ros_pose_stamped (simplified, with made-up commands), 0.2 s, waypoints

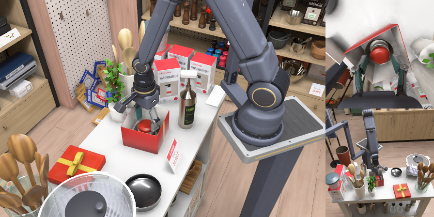R 350 -214 76, 0 0 -100, 44 -90 0, 62. Camera 532 431 761, -25 -68 -69, -94 34 0
pose: {position: {x: 0.3503, y: -0.2143, z: 0.0756}, orientation: {x: -0.975, y: -0.224, z: 0.000, w: 0.000}}
gripper: {position: 0.0622}

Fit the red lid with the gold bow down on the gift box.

pose: {position: {x: 0.3631, y: -0.2084, z: 0.1056}, orientation: {x: -0.975, y: -0.224, z: 0.000, w: 0.001}}
